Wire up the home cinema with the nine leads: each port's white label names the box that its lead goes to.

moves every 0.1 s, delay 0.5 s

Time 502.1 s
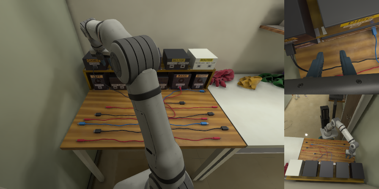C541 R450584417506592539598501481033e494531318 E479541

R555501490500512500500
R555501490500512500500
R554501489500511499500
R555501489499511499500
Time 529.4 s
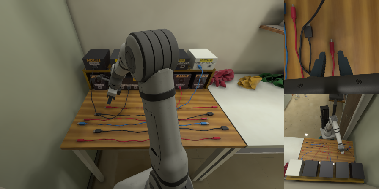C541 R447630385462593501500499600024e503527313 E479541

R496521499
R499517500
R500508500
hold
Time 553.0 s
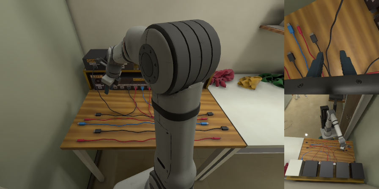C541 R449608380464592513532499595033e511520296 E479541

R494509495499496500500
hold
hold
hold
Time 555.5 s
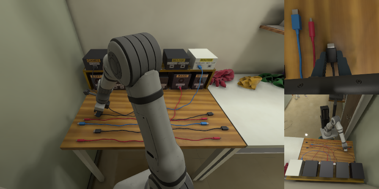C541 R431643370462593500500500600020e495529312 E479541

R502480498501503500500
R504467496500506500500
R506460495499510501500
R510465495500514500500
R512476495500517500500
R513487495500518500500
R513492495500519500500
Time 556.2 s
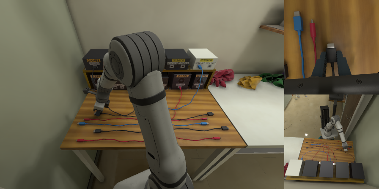C541 R431639369462593502502499600020e497527310 E479541

R513494495500519500500
R514494495500518500500
R515494495500518500500
R516494496500519500500
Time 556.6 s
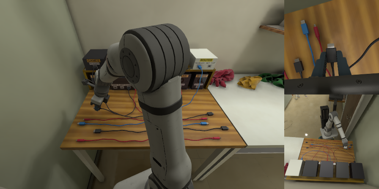C541 R435625367463592509521499598020e504522299 E479541

R519495497500519500500
R524495497500518500500
R532496498499518499500
R539496499499519499500
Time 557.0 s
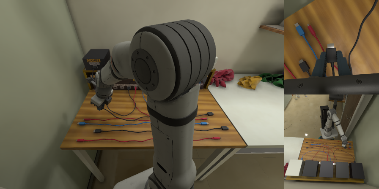C541 R441622365466592519547500588020e510520291 E479541

R546497501500518500500
R552498502500517500500
R555499504500515499500
R556500505500513499500
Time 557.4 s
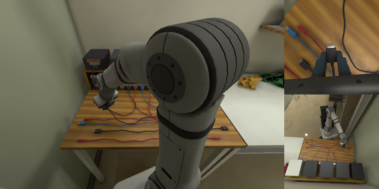C541 R449620363472592527569500572020e515518285 E479541

R556500506500512499500
R556500506500511499500
R555501506500510499500
R556501506500510499500
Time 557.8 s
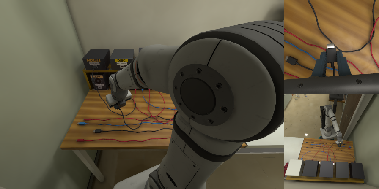C541 R468619364479592533586501552020e522518276 E479541

R556501506500511499500
R555501507500511499500
R553502513500510499500
R551504521500510499500
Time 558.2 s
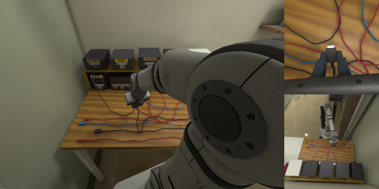C541 R492619366486592536594501535020e524518268 E479541

R543507532500509499500
R533509541500508499500
R521511548500506499500
R511512552501503500500
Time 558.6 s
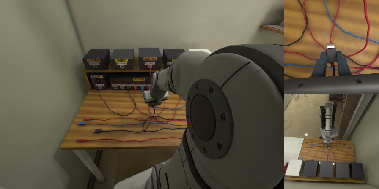C541 R516619368492592538598500520020e522518266 E479541

R503512554501502500500
R498513554
R492514550500501500500
R488516545501501500500
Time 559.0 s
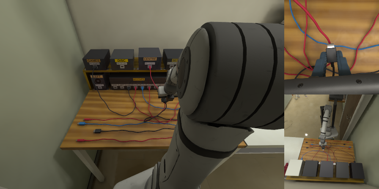C541 R534622381498593538600500507020e522518281 E479541

R482517537501501500500
R479518529
R479515520
R483512514
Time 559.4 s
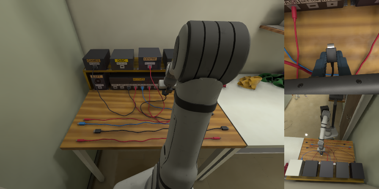C541 R537627403499593538600500502020e526522304 E479541

R491506507
hold
hold
hold
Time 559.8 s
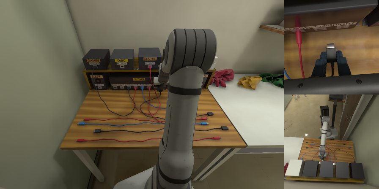C541 R530634419500592538600500501020e525528320 E479541

hold
R500500504
R500500507
R500501509
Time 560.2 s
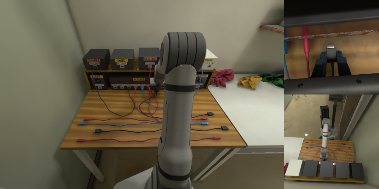C541 R526637422500592538600500501020e523530324 E479541

R500500508
R500500507
R500499507
R500499507
R500500508
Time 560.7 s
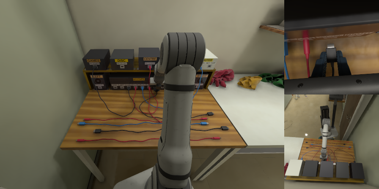C541 R526637424500592538600500501020e523531325 E479541

R500500511
R500501514
R500501514
hold
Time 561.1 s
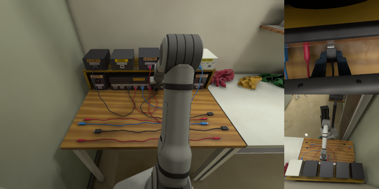C541 R526637427500592538600500501020e523532327 E479541

R500500507
R500500503
R500500500
R500500499
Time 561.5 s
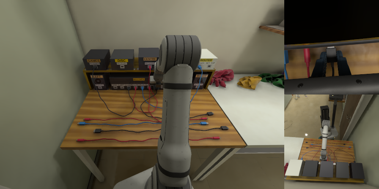C541 R526637429500593536600500501020e523533330 E479541

R500500498
hold
hold
R500500500
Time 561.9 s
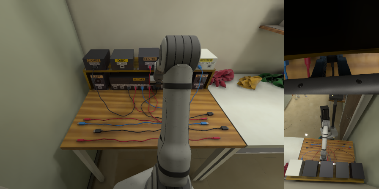C541 R526637429500593537600500501020e523533329 E479541

R500500501500500500513
R500500502
hold
R500500500
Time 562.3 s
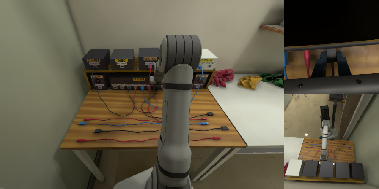C541 R526637429500592539600500501020e523533328 E479541

hold
hold
hold
R500497491
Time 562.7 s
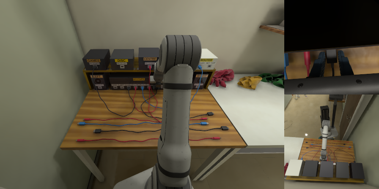C541 R526637429500592539600500501031e523533329 E479541

R500493481
R500483472
R501474467
R501463467500501500500
R501455470499503500500
